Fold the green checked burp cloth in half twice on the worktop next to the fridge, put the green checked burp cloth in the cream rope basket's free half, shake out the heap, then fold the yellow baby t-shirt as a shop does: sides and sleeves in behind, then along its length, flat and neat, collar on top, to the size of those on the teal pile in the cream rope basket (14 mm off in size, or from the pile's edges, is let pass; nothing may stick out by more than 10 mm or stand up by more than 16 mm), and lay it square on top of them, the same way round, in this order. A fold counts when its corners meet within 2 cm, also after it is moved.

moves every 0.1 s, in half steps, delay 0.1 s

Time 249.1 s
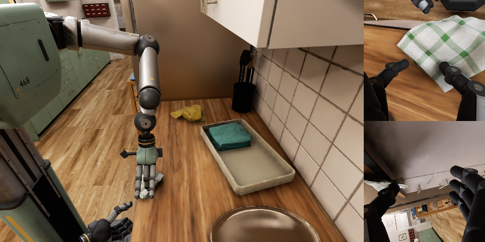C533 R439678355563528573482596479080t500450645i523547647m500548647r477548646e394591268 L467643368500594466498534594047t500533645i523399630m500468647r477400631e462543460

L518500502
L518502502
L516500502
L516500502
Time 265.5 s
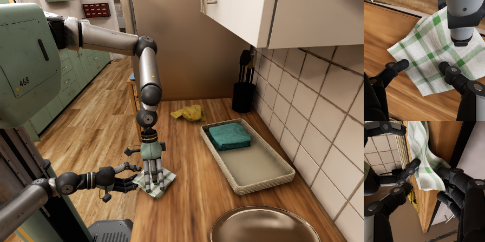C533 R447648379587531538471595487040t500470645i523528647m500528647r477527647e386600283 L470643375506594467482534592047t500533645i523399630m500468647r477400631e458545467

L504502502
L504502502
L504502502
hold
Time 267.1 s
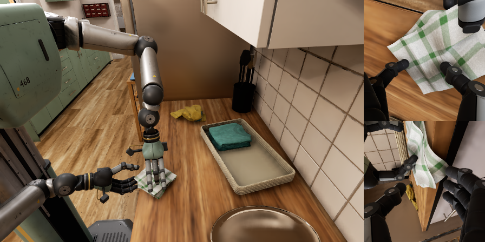C533 R444648378587531539472595487063t500460645i523542647m500540647r477539647e384600283 L472642375507594467482534592049t500534645i523399630m500468647r477400631e459545466

R475512497 Lt500502501
R477514494
R479516494
R481516496 Lt500502500
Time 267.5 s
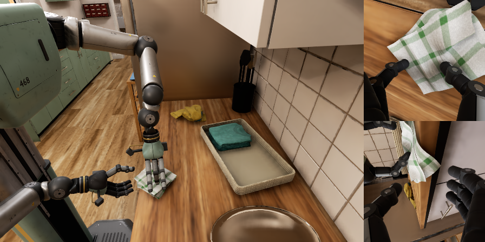C533 R439651377587531539472595487072t500454645i523544647m500544647r477544647e381600283 L472642375507594467482534592048t500534645i523399630m500468647r477400631e459545466

R487512495
R492508497
R496504498 Lt500501500
hold
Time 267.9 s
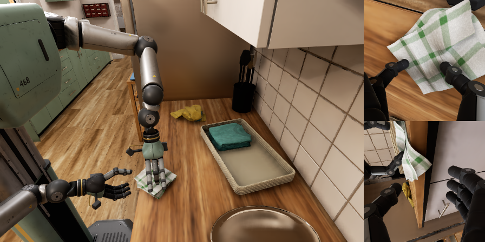C533 R437654377587531539472595487072t500454645i523544647m500544647r477544647e380600283 L472642375507594467482534592048t500534645i523399630m500468647r477400631e459545467

hold
L498490500
L496478502
L496464502
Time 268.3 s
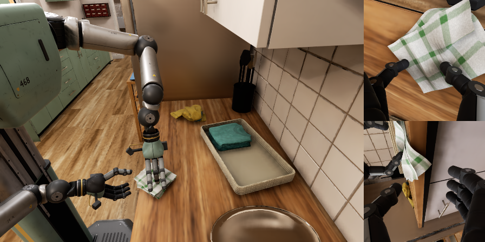C533 R437654377587531539472595487072t500454645i523544647m500544647r477544647e380600283 L472641375507594467482534592049t500534645i523399630m500468647r477400631e459545467

L496454504t500499500
L498452504502508498500
L499456508506516497500
L502458514508522497500
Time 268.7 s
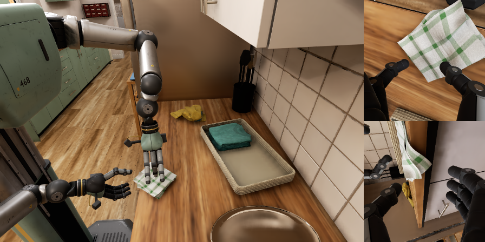C533 R437654377587531539472595487072t500454645i523544647m500544647r477544647e380600283 L472632376506594467486533593048t500534645i523399630m500468647r477400631e459540469

L502458518508524497500
L505460524508524497500e506456501
L505460530508524497500
L508462535508524497500
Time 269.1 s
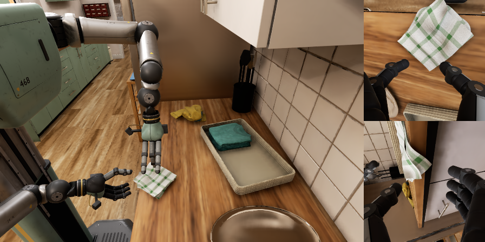C533 R437654377587531539472595487072t500454645i523544647m500544647r477544647e380600283 L473623381503596472504528596048t500534645i523399630m500468647r477400631e461531469

L508466539508524497500
L511470545508524497500
L511472549508524497500
L512476555508524497500
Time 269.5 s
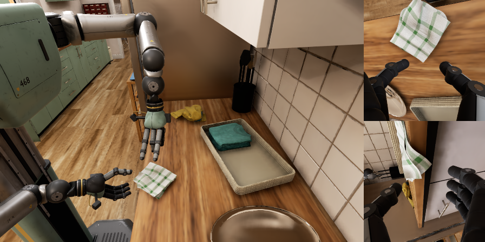C533 R437654377587531539472595487072t500454645i523544647m500544647r477544647e380600283 L475616390501597477522522595048t500534645i523399630m500468647r477400631e460523473

L512478559508524495500
L515482565510524495500e485468526
L515484569510524497500
L517486569508522497500
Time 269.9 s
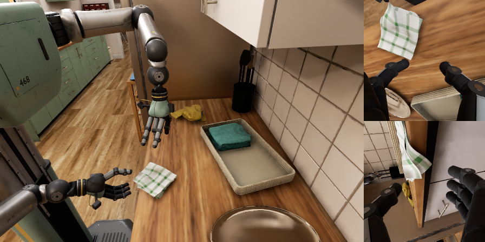C533 R437654377587531539472595487072t500454645i523544647m500544647r477544647e380600283 L479612403500599483539515591048t500534645i523399630m500468647r477400631e456517479

L515492567506522497500
L514494559506518497500
L509496547506512497500
L508496533504510498500
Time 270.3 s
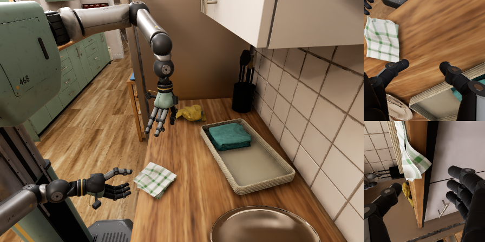C533 R437654377587531539472595487072t500454645i523544647m500544647r477544647e380599284 L482610417500599488553511584048t500534645i523399630m500468647r477400631e452514486

L504498520502506500500
L501498510502502500500
hold
hold
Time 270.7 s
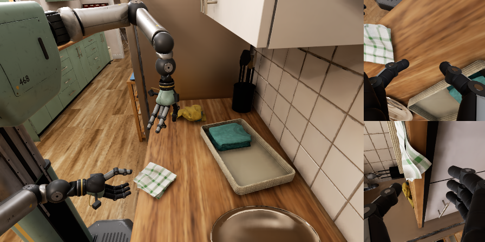C533 R437654377587531539472595487072t500454645i523544647m500544647r477544647e380599284 L483610421500599489556509582048t500534645i523399630m500468647r477400631e450513488

hold
hold
L494502485
L489508471498496502500
L485512451496494502500
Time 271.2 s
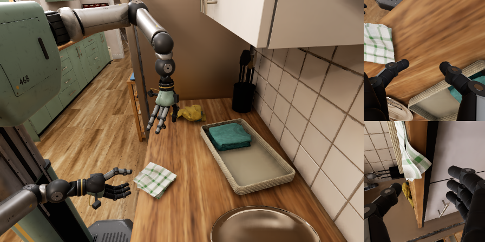C533 R437654377587531539472595487072t500454645i523544647m500544647r477544647e380599284 L483611419500599489555509583048t500534645i523399630m500468647r477400631e450513488

L481518436494492503500
L475524418492490505500
L472528406493488507500
L472532405491486507500e534532442
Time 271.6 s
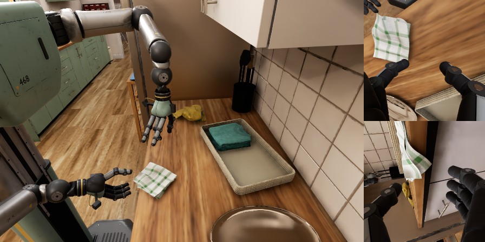C533 R437654377587531539472595487072t500454645i523544647m500544647r477544647e380599284 L479615404497599484549515586048t500534645i523399630m500468647r477400631e455518481

L469534403491484507500
L472534412491484507500
L475532422489484505500
L479534434489484505500
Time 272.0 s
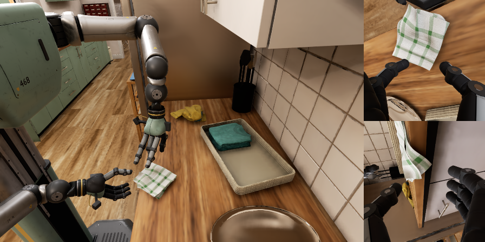C533 R437654377587531539472595487072t500454645i523544647m500544647r477544647e380600283 L473623384494597478538523590048t500534645i523399630m500468647r477400631e462526468

L480534444489486507500
L483532458491486507500
L486532465490486505500
L489534475492490503500
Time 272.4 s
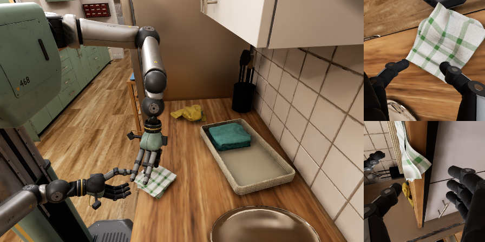C533 R437654377587531539472595487072t500454645i523544647m500544647r477544647e380600283 L469631372492595470526531591048t500534645i523399630m500468647r477400631e463535462

L490534483496496502500
L493530487e500516482
L493528489
L495524492
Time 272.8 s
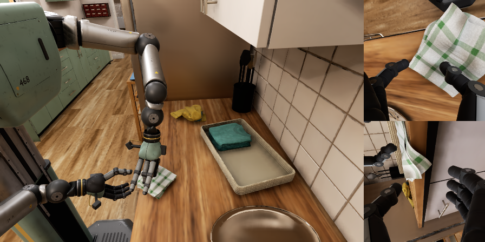C533 R437654377587531539472595487072t500454645i523544647m500544647r477544647e380600284 L468638368491594467523534591048t500534645i523399630m500468647r477400631e462541460

L496518498
L498510500
L498506500
L498504500
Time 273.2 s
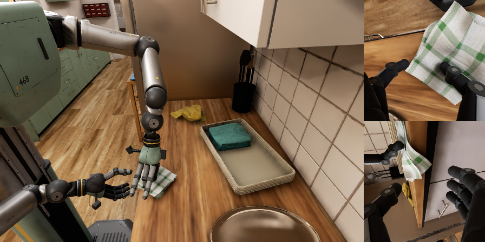C533 R437654377587531539472595487072t500454645i523544647m500544647r477544647e380599284 L468642368491594467523534591048t500534645i523399630m500468647r477400631e462544458

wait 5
L498500500
hold
L500500500
L504500500
L508500499
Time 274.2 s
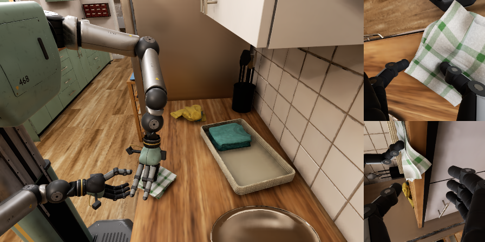C533 R437654377587531539472595487072t500454645i523544647m500544647r477544647e380599284 L468642368491594467523534591048t500533645i523399630m500468647r477400631e462544458

L510500499
L510500499
L508502501
L510502501
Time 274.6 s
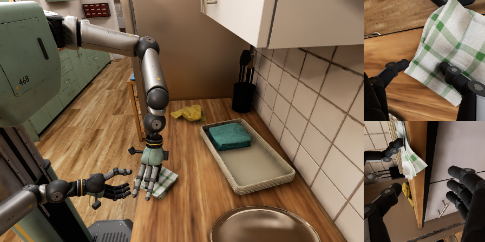C533 R437654377587531539472595487072t500454645i523544647m500544647r477544647e380599284 L470642367491594467523534591047t500533645i523399630m500468647r477400631e462544457

L510500501
L506500499t500502501
L502502500t500503501
hold
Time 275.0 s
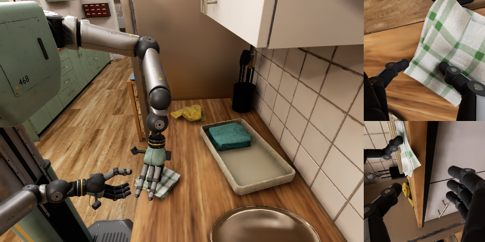C533 R437654377587531539472595487072t500454645i523544647m500544647r477544647e380599284 L472643367491594467523534591046t500532644i523399630m500468647r477400631e462544456

hold
hold
L500490500t500504501
L500478500
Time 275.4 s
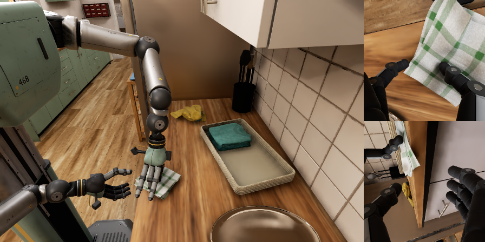C533 R437654377587531539472595487072t500454645i523544647m500544647r477544647e380599284 L472643367491594467523534591046t500532645i523399630m500468647r477400631e462544456

L500464498t500502501
L498452500t500499500
L498450502502502498500
L501452506504508496500
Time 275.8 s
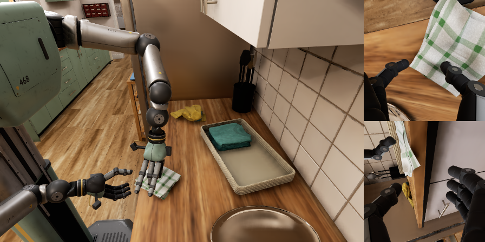C533 R437654377587531539472595487072t500454645i523544647m500544647r477544647e380599284 L473636367492594467523534591049t500535646i523399630m500468647r477400631e463540458

L503454514505510493500
L505454524508512495500
L505456532510512495500
L508458539510512495500e502456514
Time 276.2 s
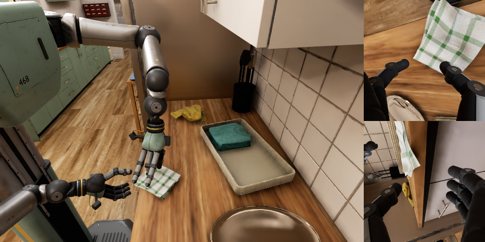C533 R437654377587531539472595487072t500454645i523544647m500544647r477544647e380599284 L473626370493595471530530591048t500534645i523399630m500468647r477400631e464533459

L507462549508512495500e497458525
L510464559507512493500e493460531
L512468569507512493500
L512472577508512495500
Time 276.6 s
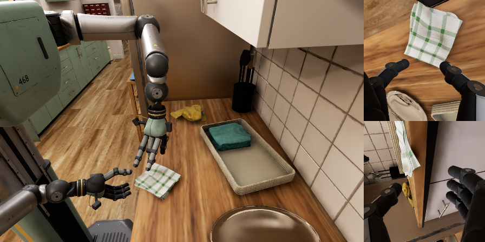C533 R437654376587531539472595487072t500454645i523544647m500544647r477544647e380599284 L476617381495597478539522589048t500534645i523399630m500468647r477399631e463524464

L515476585508512495500
L516478591510512495500
L516484593508512495500
L516488593508510495500e468476554
